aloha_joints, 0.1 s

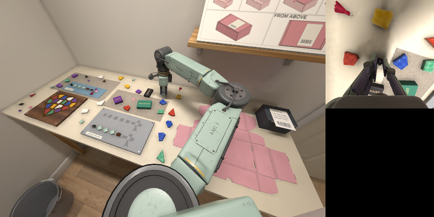R joints 57 97 -87 87 -84 93 -47, 779 -130 806, 0 -1 -100, -98 22 0, 14. Torso joints 565. Base. Head -11 49. Camera 233 -15 1292, 65 -13 -75, -20 -98 0
[0.994, 1.694, -1.526, 1.519, -1.458, 1.622, -0.823, 0.11, 0.565, 0.000, 0.000, 0.000, -0.198, 0.847]

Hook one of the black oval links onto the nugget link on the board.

[0.993, 1.716, -1.504, 1.517, -1.435, 1.648, -0.842, 0.08, 0.565, 0.000, 0.000, 0.000, -0.197, 0.846]
